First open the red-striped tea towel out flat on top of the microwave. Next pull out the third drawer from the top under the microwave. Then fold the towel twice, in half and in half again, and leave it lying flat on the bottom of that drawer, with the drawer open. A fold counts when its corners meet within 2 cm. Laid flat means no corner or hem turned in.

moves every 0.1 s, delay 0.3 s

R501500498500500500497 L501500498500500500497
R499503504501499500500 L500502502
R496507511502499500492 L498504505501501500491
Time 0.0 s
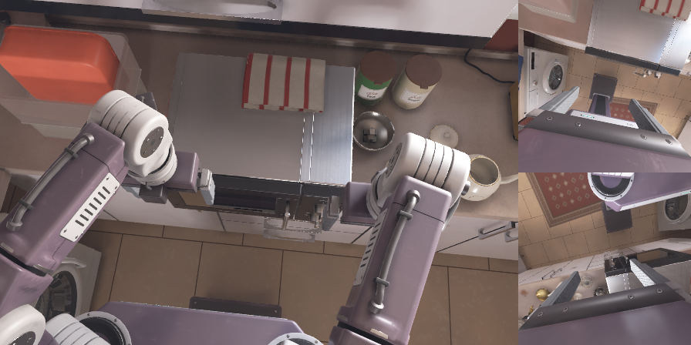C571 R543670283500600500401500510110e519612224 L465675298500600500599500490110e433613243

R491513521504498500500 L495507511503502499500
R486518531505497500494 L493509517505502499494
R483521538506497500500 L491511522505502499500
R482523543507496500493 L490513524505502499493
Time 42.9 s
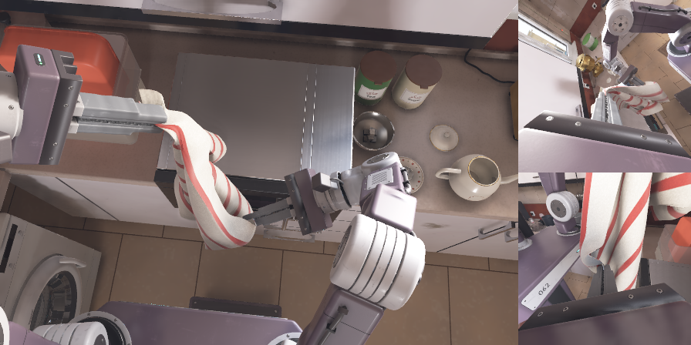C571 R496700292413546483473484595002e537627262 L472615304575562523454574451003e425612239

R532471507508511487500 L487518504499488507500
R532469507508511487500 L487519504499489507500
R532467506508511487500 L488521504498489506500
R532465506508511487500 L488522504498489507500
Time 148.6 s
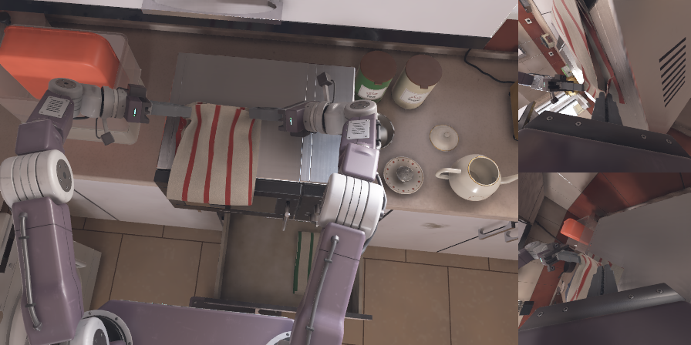C571 R497728364418548531557563553002e538663288 L460728365587548513455563564003e412663299

R504502501499500500523 L499501502500498500523
R505500501 L499498502
R504496500500501500523 L499495500500499500503
R509492497 L493491498500500501500
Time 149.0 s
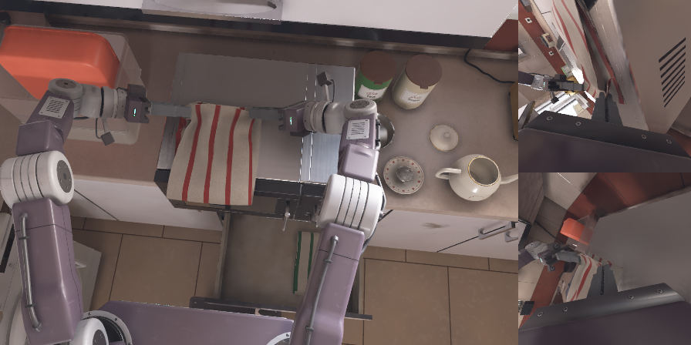C571 R497728364418548531557563553002e538664288 L460728365587548513455563563003e412664299

R516488494500500500500 L486488497500499501500
R521486493 L481486497501499502500
R523485492501500500500 L479485496501499502500
R523484488504499498500 L479484492504500503500
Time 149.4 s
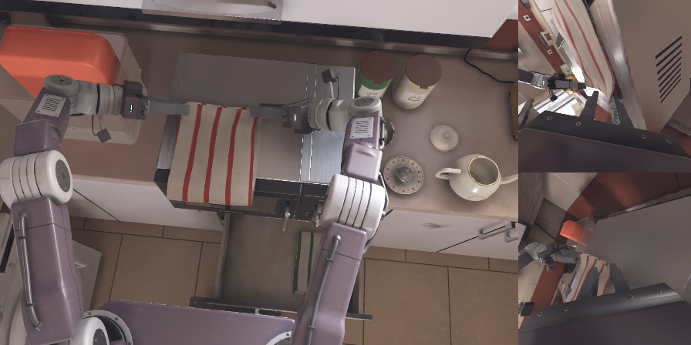C571 R500726365418548531557564552027e539665288 L457726367586549514454563562028e412664299

R520484483507497496506 L480483488508502504505
R515485479511496494500 L485485484512504505500
R509488477514495492509 L490487481515505505508
R506489477515495491500 L492489480516506505500
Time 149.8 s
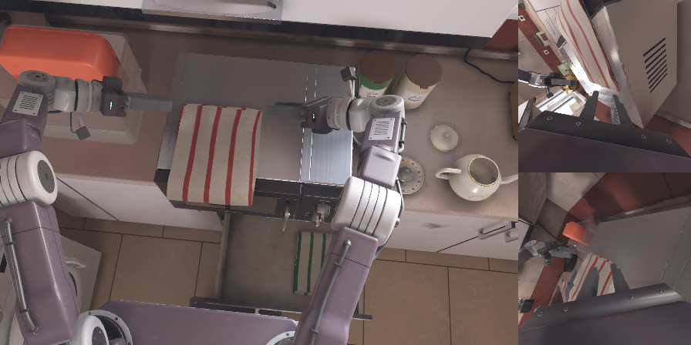C571 R510720362419549532558560555027e544661285 L447720366584551517451559565028e407660296

R505489478514495491503 L493489480515506506504
R506489478514494491500 L493489481515506506500
R507490477514494491503 L493489481515506506503
R507490477514494490500 L493489481515506507500
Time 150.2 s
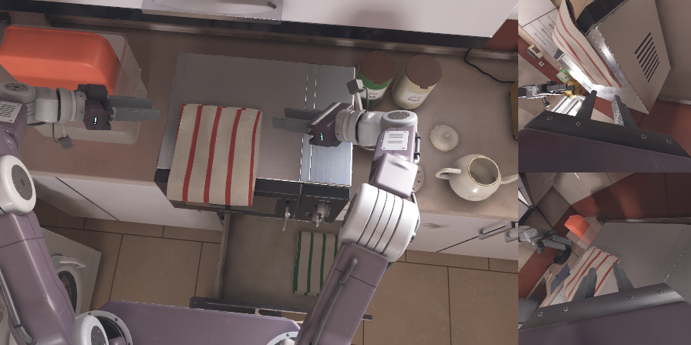C571 R513715355422551537560543567036e544648278 L443715360582553522452542577036e406648290

R506489477514495490504 L492489481516506507503
R506489477513495490500 L492489481516506507500
R506490478513494490500 L492489481515506506503
R506490480512494491500 L493489482513506506500
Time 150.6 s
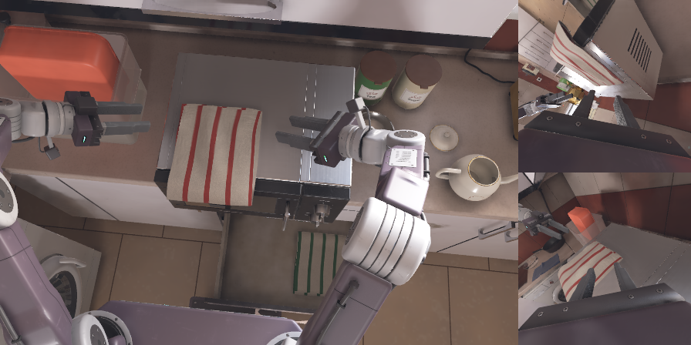C571 R515710346426553542559519579042e543637269 L439710353579554528456519588043e405638282

R506491482511495492504 L495491484512506506500
R505494486508497494500 L497493488509504505500
R504496490505498496500 L498495492506503503500
R502498494502498498500 L500498495
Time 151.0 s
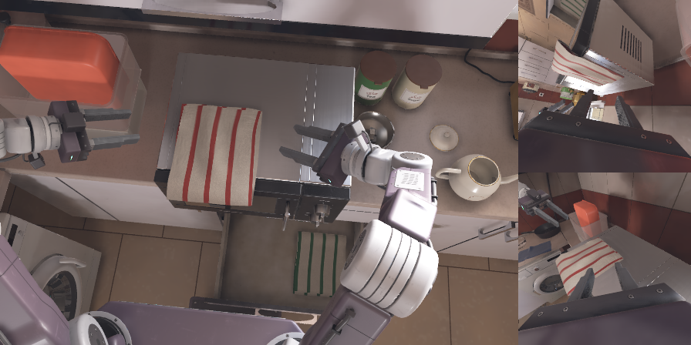C571 R517706337431555547554495584046e541628260 L434706345577555534463495593049e405630274

hold
hold
hold
hold
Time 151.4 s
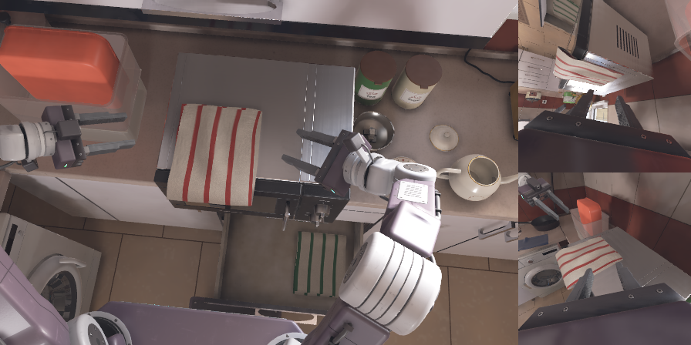C571 R518704333433556550550484585050e540625256 L433704342576555536468483593049e406628270

hold
hold
R500500499 L501499498
hold
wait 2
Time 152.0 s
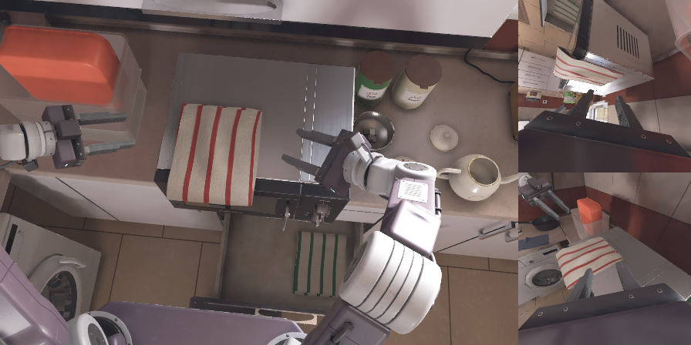C571 R518704333433556549550484585050e540625256 L433704342576555535468484593049e406628270

R499502493504498499500 L502503493504501501503
R497506488507497499505 L503506487507503502507
R494509482510495498500 L505509480510504502500
R492512477513493498509 L506511476513505502504
R491514474515492497500 L506513473516506502500
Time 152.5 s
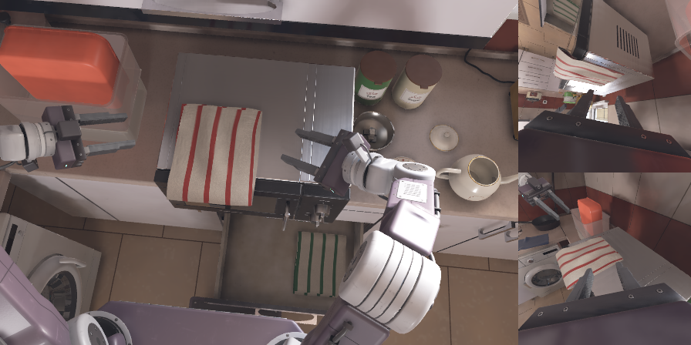C571 R518704333433555550549482585050e539625256 L433704341576555536469482593049e406627270

R491515473516492497505 L506514472516506502504
R491515473516491497500 L506515472516506502500
R491515473516491497504 L507515472516506502504
R490515474516492496500 L507515472517506503500
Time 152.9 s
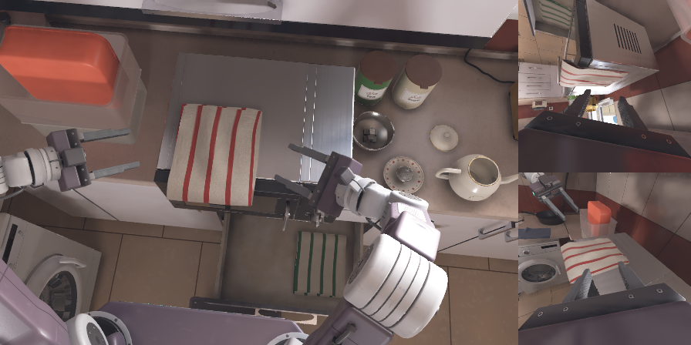C571 R515708326431549553542468585059e541625255 L435708334576551540475467591060e404626267

R490515474516492496504 L507515472517506503504
R491515474516492496500 L507515472516506503500
R491516475516492496500 L507516473516506503500
R491518480517493496500 L507517478517506504500
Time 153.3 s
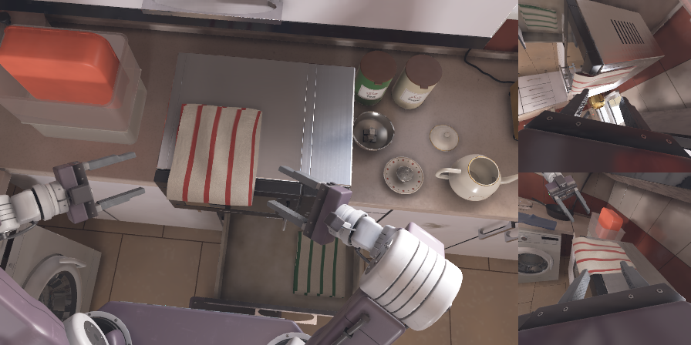C571 R509715313426538556529443577068e548629257 L437715321579541546484442580068e399628267

R491519486517494495500 L508519484517506504503
R491522493517496494500 L510523491517505504500
R492524499517497494503 L510525495517505504500
R493524502515498494500 L510524499516504503500
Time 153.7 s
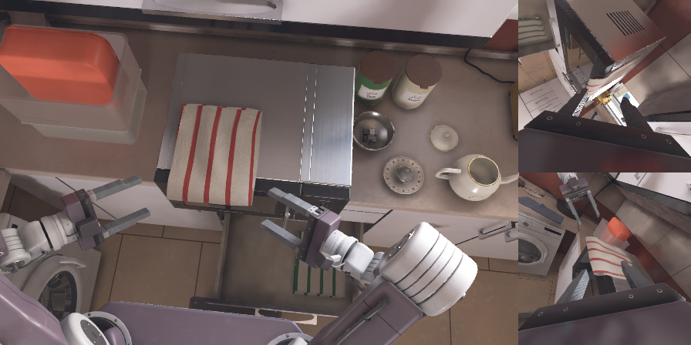C571 R505722304422529556518424563072e557639262 L439722310581532549492423564072e390636271

R494522503514499494500 L509522500514504503500
R496517502511500495500 L507517500511503503500
R498511500507500497500 L505512499508502503500
R500505499504500499500 L503506498
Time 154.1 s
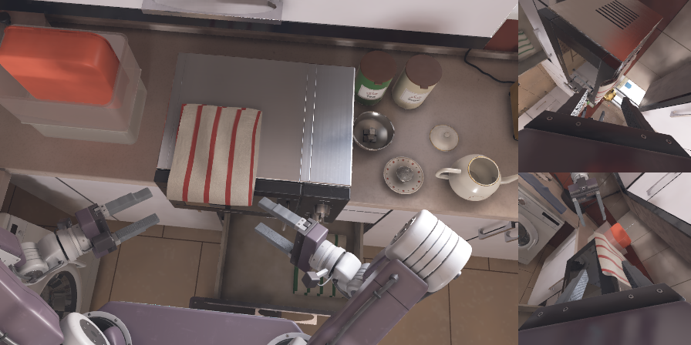C571 R501731303422522558509412546075e563655270 L442731308583525550499411546075e382653279

hold
hold
hold
hold
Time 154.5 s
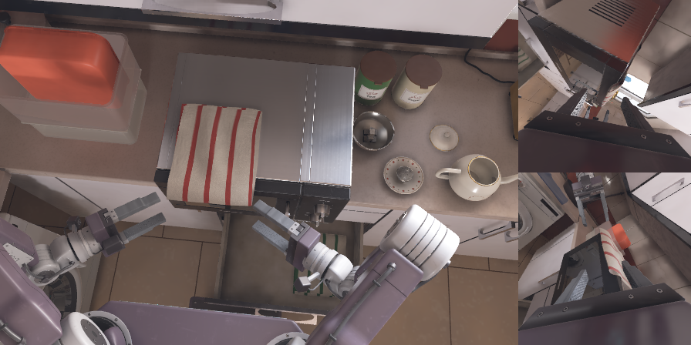C571 R499737305423518561504405532075e564664274 L445738309584520550503405532075e380662282

hold
R502500499 L502499499
hold
R502500499 L501500499
hold
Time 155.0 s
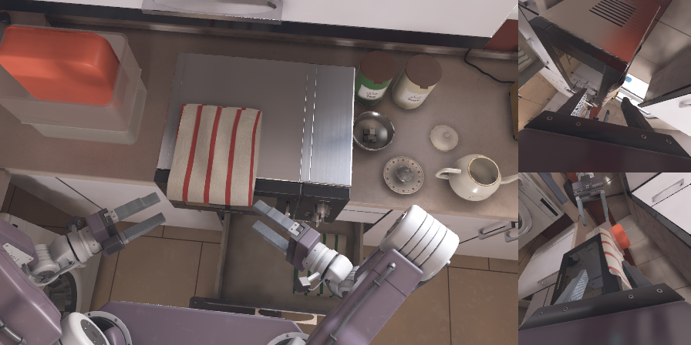C571 R499737305423518561504405532075e564664274 L445738309584520550503405532075e380661282

hold
R496500504 L508500503
R490500510499500499500 L514500509
R487501514499501499500 L517500512
R487501514 L517500513
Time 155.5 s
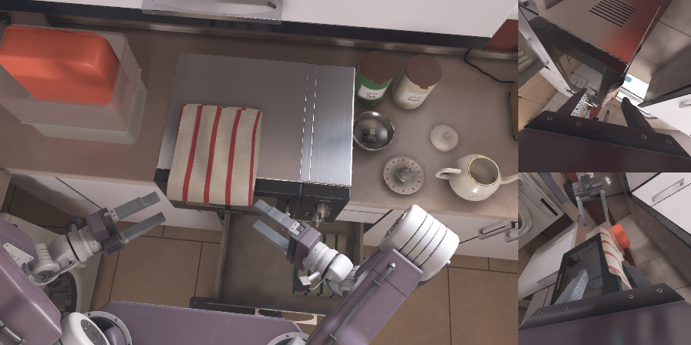C571 R499737305423518561504405532075e564664274 L445738310584520550503405532075e380661282

R487500513 L518499512
R487499512500501500494 L517498511501500499494
R490496509 L513496508
R494493505500500500485 L509493504500499500486
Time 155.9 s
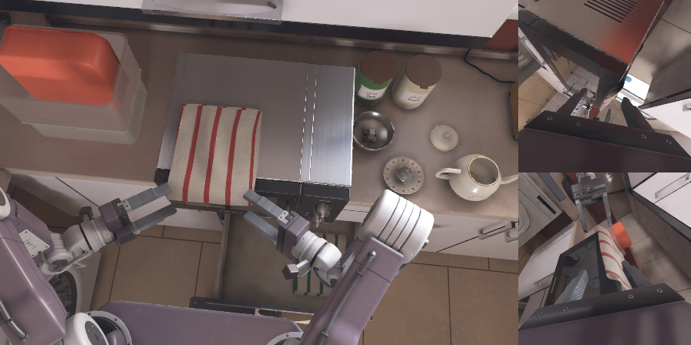C571 R494738311423519561503406533075e555663280 L451738315584520550504405532075e388661288

R498490500 L505489500
R500489496501500500475 L503488496500500500474
R502492494 L501491493
R501497493501499501465 L500496492500500500465
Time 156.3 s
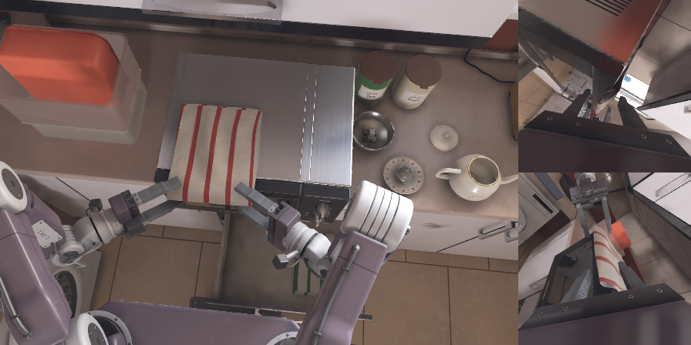C571 R489736316423519561503406533060e548660283 L456736319584519550503405532061e395660292

R501503492 L500502492
R501507492 L501506492
L501505494
hold
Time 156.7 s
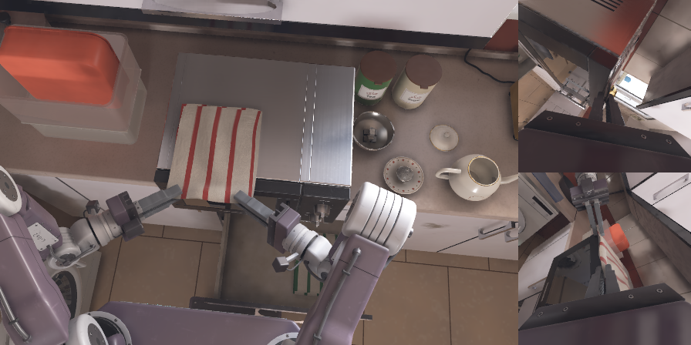C571 R488733314423518561503405532006e548658282 L456733317584520551503405532008e395656290

R501502498
hold
hold
hold
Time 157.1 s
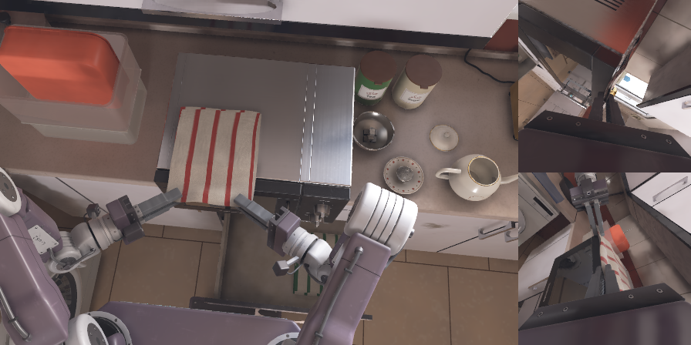C571 R488734312423517561503405531007e549661282 L456734316584519551502405531009e394659290

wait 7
R501496497494500500500 L501497497495500502500
R501490497490500500500 L501490497491500502500
R501482497486499501500 L501482497487501502500
R501475496484499502500 L501476496485501502500
R502472495483499502500 L501473496484500502500
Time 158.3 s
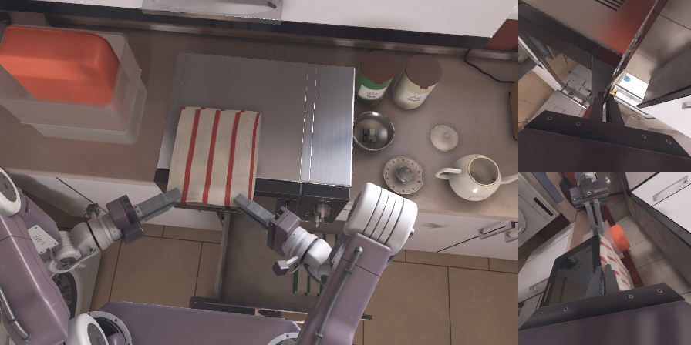C571 R488734312423518561504405532007e548659282 L456734316584519551502405532009e394657290

R502472495482499502500 L502471496484500501500
R502472496481500502500 L501471496483500501500
R502471497481500503500 L501471497483500501500
R501470496481500503500 L501470497483500501500
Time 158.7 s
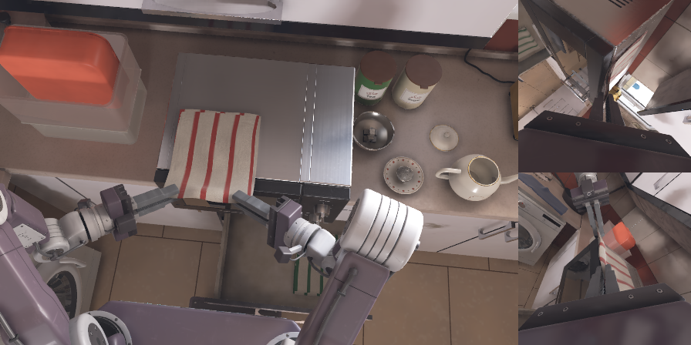C571 R488726312422529555505415552006e543640272 L456726315584532545506413550008e402638280

R502469495482500502500 L502469495483500501500
R503466492485501501500 L503466491485499502500
R504463488489502500500 L504462488488498503500
R505462484494503497500 L506462484493497504500
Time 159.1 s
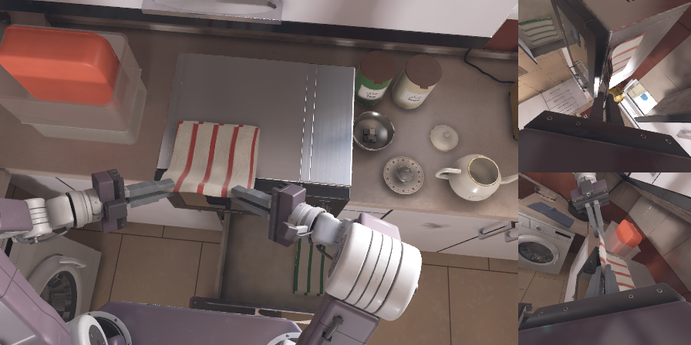C571 R488712310420542544507435576006e534624257 L456712314582545534508431572008e411623264

R507463481497503496500 L507463482496496505500
R508467479497503495500 L508467479496496506500
R510474477495503495500 L510473477494497506500
R512487477490503496500 L512486477489497506500
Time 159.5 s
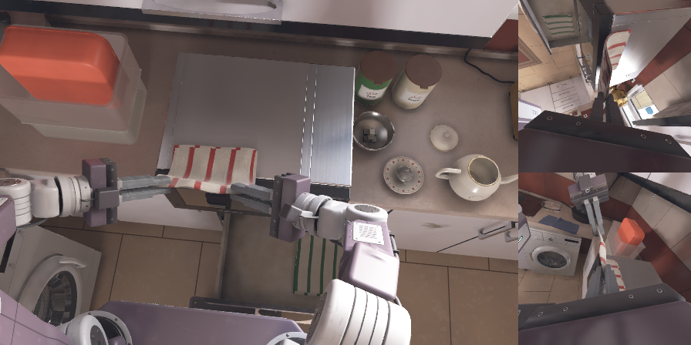C571 R489696306423550538508448585006e526615239 L457697310579555528509444583008e420615245

R514501478485502498500 L513500477484498506500
R514511480482501499500 L514510479482498506500
R514515481482501499500 L513515481481499506500
R514516480482500499500 L513517480481499506500
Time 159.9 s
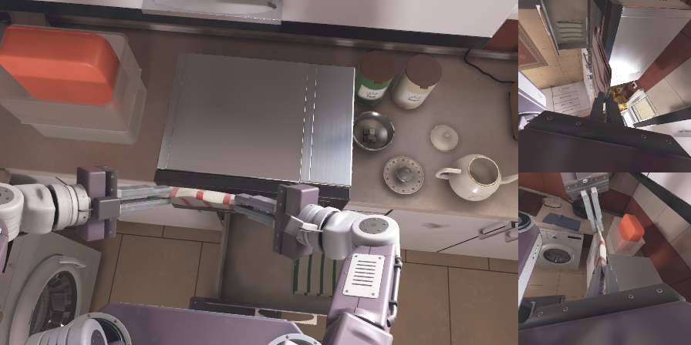C571 R493685297428559538509454589006e518613221 L460686300572565527509453588008e427613225

R513517478481500499500 L512517479481499506500
R513519477481500499500 L512520478482499506500
R514523478483500498500 L513524478482500506500
R515529480485500498500 L514530479484500506500
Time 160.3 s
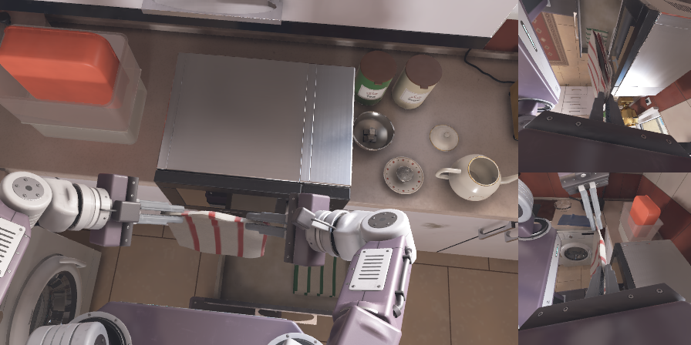C571 R498691289429567522510479597006e520613224 L466691292565575509510479597007e426613226

R515535482488500497500 L515535482487500507500
R515538485492499497500 L514539485491501506500
R514540487496499497500 L513541486494501506500
R513542490499500496500 L511543489497500505500
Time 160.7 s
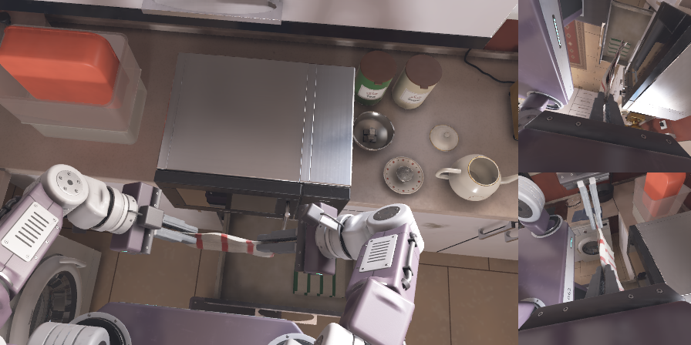C571 R503701280430571505510503599006e525614232 L471701284558581490510504599007e426613234

R512543492502500496500 L510544491499500505500
R512543493503499496500 L510545492501501505500
R512544493504499495500 L510546493503501505500
R512544494505500495500 L510547494503500505500
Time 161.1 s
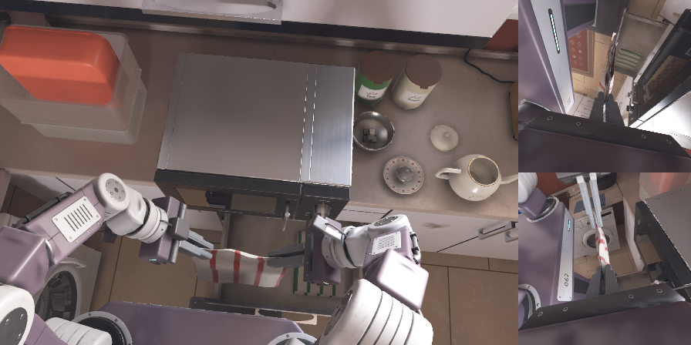C571 R508718276432574499510511599006e533618242 L476717279551584482511515598007e430615246

R512544495505500496500 L510547494503500505500
R511544495504500496500 L509546493503500505500
R511544494504500496500 L508546493503500505500
R511544494505500496500 L508547493503501505500
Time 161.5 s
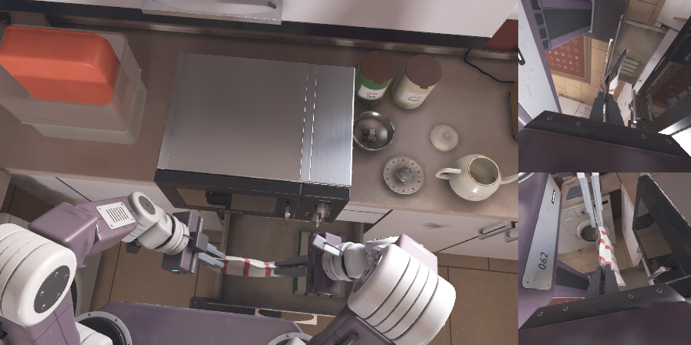C571 R512737274436577503510504599006e543625253 L480736277546587484511512599007e438620260

R512543494505500496500 L508547493504501505500
R511542495505500495500 L507546492504500505500
R510540495504500496500 L506544493503500505500
R509532495503500497500 L504535494502500504500
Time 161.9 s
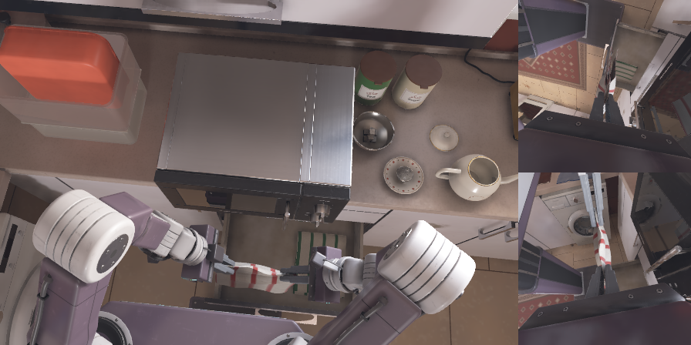C571 R515754272438578507510498600006e556639262 L484753276541590487510510599007e451631271

R507522496503500497500 L502525495502500503500
R504511497 L500515495
R502503498
hold
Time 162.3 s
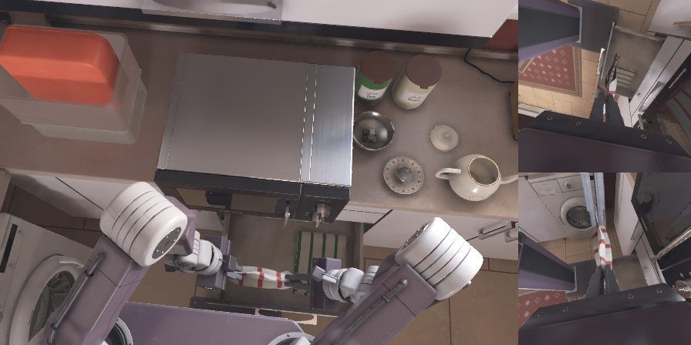C571 R519771271442580512510492599006e567655266 L488771274536593491511506599007e464645277

hold
hold
hold
hold
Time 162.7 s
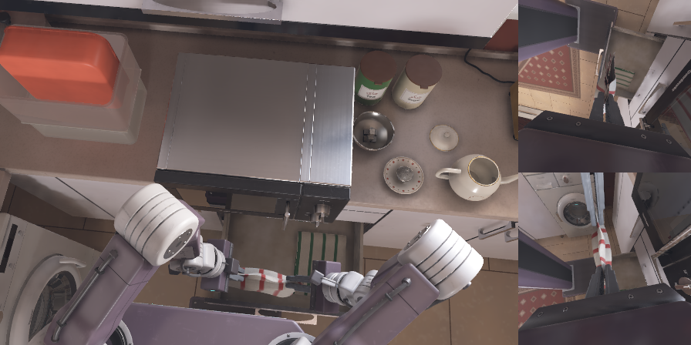C571 R520776270443581514510490599006e568658267 L489775274535593492511504599007e466648278

hold
hold
hold
hold
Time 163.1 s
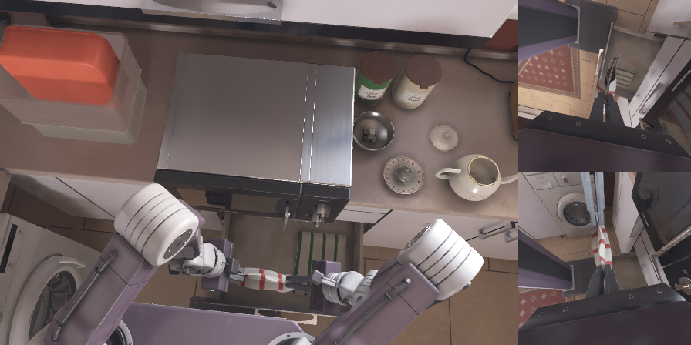C571 R520776270443581514510490599006e568658267 L489775274535593492511504599007e466648278

hold
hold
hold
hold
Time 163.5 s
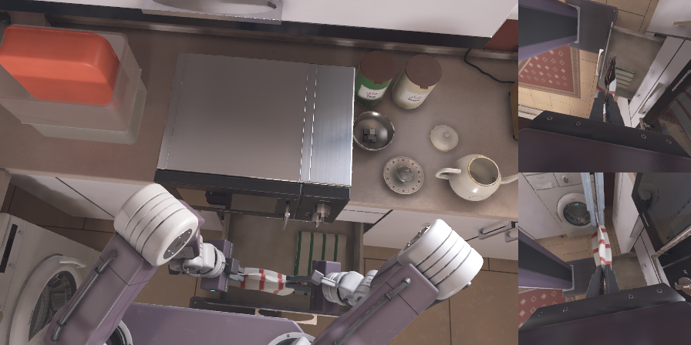C571 R520776270443581514510490599006e568658267 L489775274535593492511504599007e466648278

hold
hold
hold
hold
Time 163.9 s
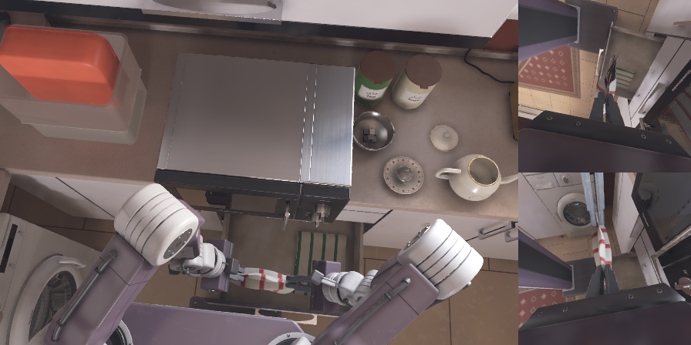C571 R520776270443581514510490599006e568658267 L489775274535593492511504599007e466648278

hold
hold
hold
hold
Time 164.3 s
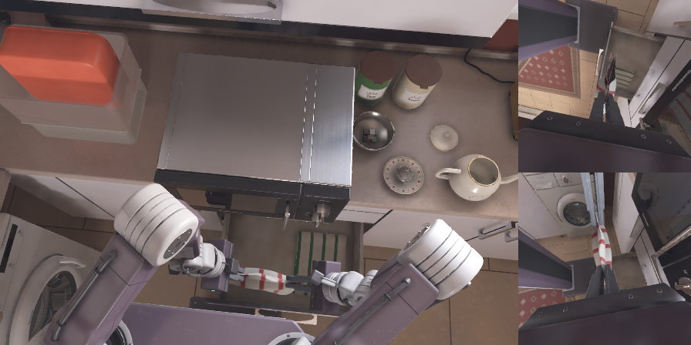C571 R520776270443581514510490599006e568658267 L489775274535593492511504599007e466648278

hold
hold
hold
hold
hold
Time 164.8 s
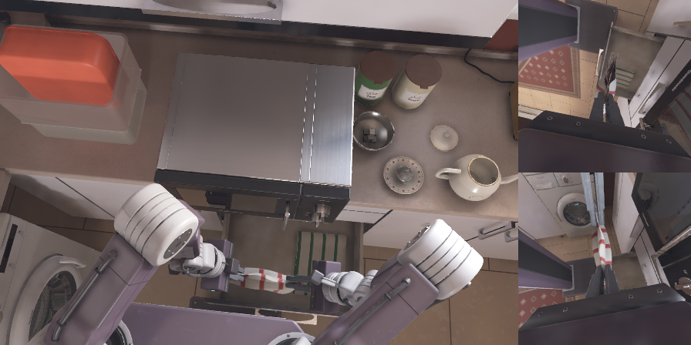C571 R520776270443581514510490599006e568658267 L489775274535593492511504599007e466648278

R502499499501500501500 L497502496500501499500
R502498499502500503500 L497501496501501497500
R501497499501500506500 L497501496502502493500
R501497499501499508500 L496501496502502489500
R501497499500499509500 L496501496501502486500
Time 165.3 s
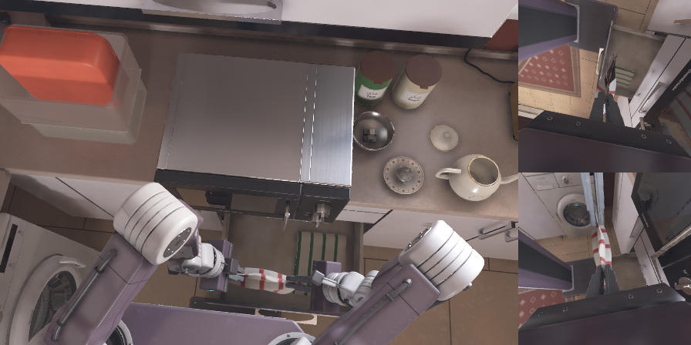C571 R520776270442580515510489599006e568658266 L489775274537593492511504599007e466648278

R501497499500499510500 L497500496501503484500
R501497498500499510500 L498500496501503483500
R501497498500499510500 L498500495501503484500
R501497498500499509500 L498499495501503485500
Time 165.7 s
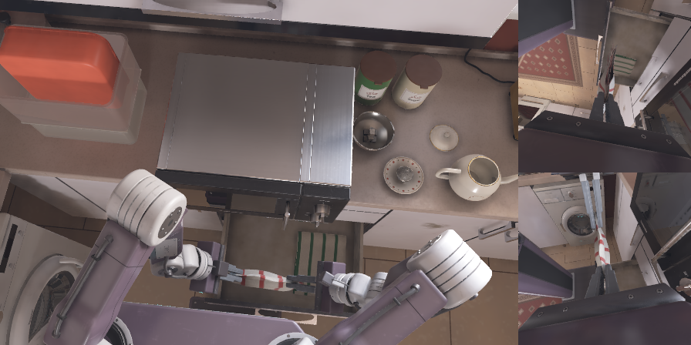C571 R520775270433573515511489599006e572662264 L488774274552585493515499599007e461653285

R501498498500499508500 L499499496501503487500
R501498498501499506500 L499500497501502490500
L500500497501501494500
R502500498500500501500 L500500497500501497500
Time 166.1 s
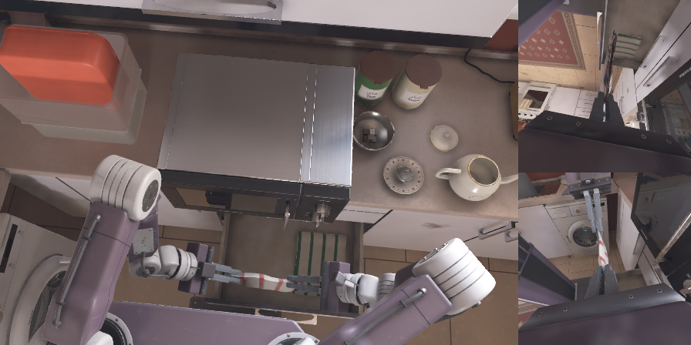C571 R520773270423563514511491599006e576667261 L487774273570571492518493598007e448664296

hold
hold
L501500498
hold
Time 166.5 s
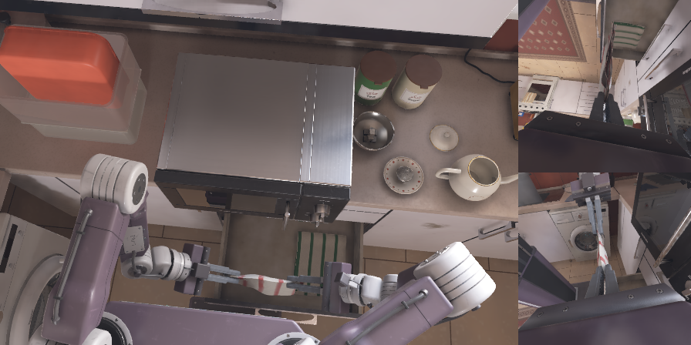C571 R520773270421559514510491599006e577669260 L487774273576565491519491598007e442670300

hold
hold
hold
hold
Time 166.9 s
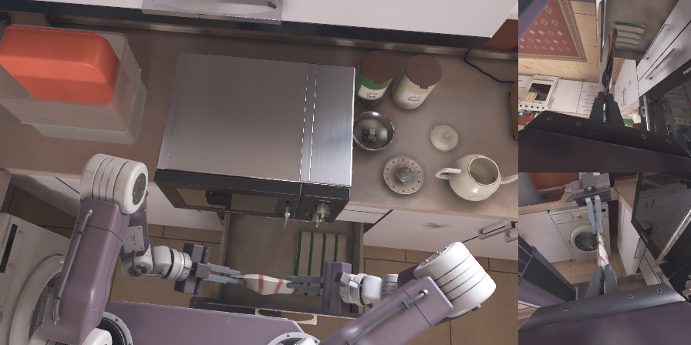C571 R520773270421559514510491599006e577670260 L487774273576565491519491598007e442670300

hold
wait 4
R502502499 L501502498
R502505499e497506505 L501506498e495506501
R501509499e497510505 L500509498e494509501
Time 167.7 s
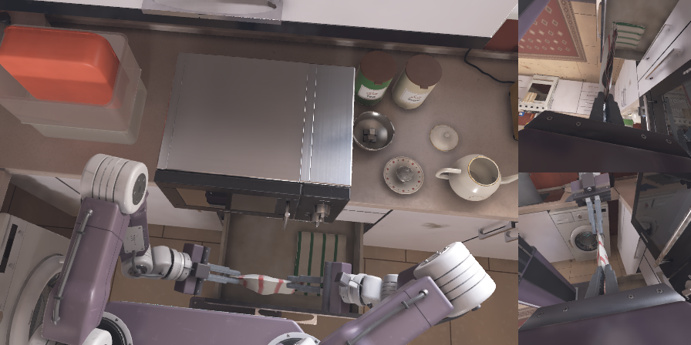C571 R520773270421559514510491599006e577669260 L487774273576565491519491598007e442670300

R501512498e497513504 L500512499e494512501
R502515498e497516504 L501515499e495515501
R502519498e497519505 L501518498e496518501
R502522499e497522505 L501521498e496521502
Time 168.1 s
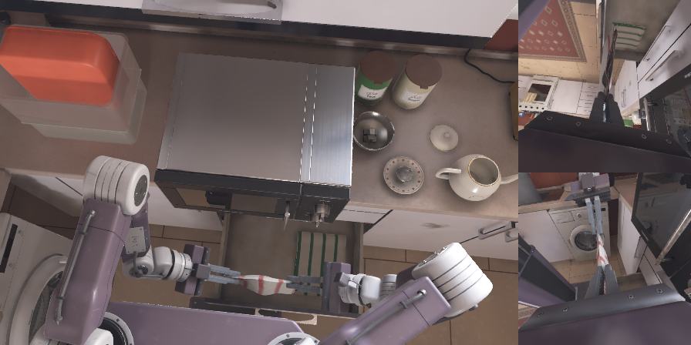C571 R520776270421559514510491599006e577672261 L487777272576565491519491598007e442673300

R502521499e497521505 L501521498e495521501
R502520499e497521505 L500521498e495521501
R501518499e497518504 L500518498e495517501
R501517498e497518504 L501517499e495516501
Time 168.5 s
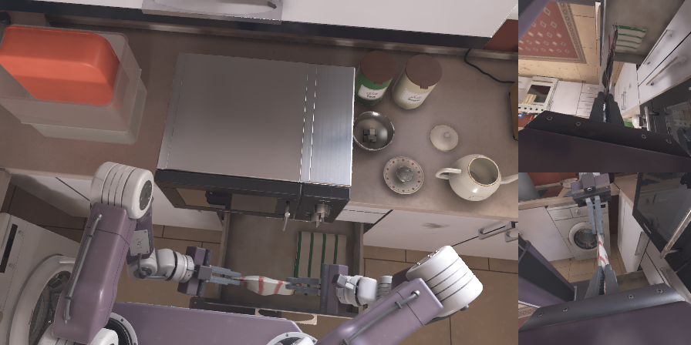C571 R520785270420559514510491599006e578680261 L487785273576565491519492598007e442681300

R502517498e497517504 L501516499e496516500
R502518499e497518504 L501517498e495517501
R502518499e497518505 L501518498e495518501
R502516499e497516504 L501516498e495516501
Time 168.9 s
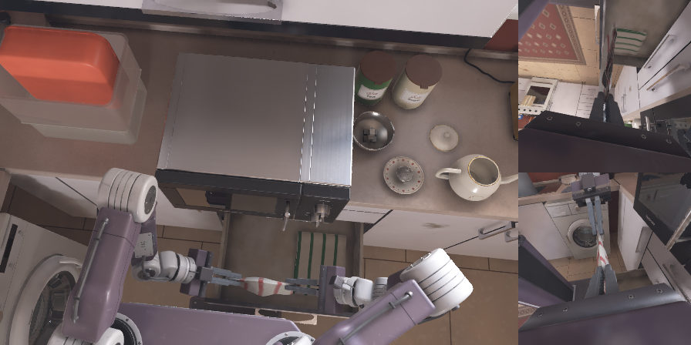C571 R520792270421559514510491599006e578688261 L487793273576565491519492598007e441689300

R501516499e497516504 L500516499e495516501
R501516498e497516504 L500515499e495515501
R501515498e497516504 L500515498e495515501
R502515499e497515504 L501515498e496514500
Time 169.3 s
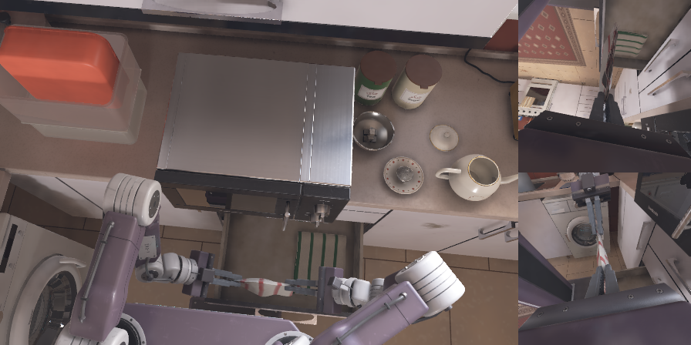C571 R520800270421559514510491599006e578695261 L487801272576565491519492598007e442696300

R502518499e497519504 L501518498e496518501
R502518499e497519504 L501518499e496518501
R502517499e497517504 L500516499e495516501
R501516499e497516504 L500515498e495515500
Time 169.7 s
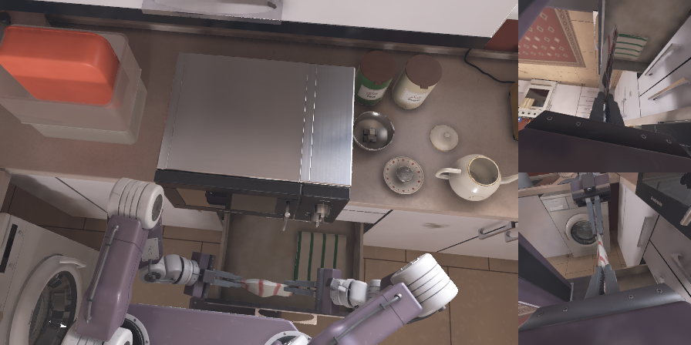C571 R520807270421559514510491599006e578702261 L487808272576565491519491598007e441703300

R501517499e497517504 L500517498e496517500
R502519499e497519504 L501519498e496519501
R502518499e497518504 L501518499e496518501
R502516498e497517504 L501516499e495516500
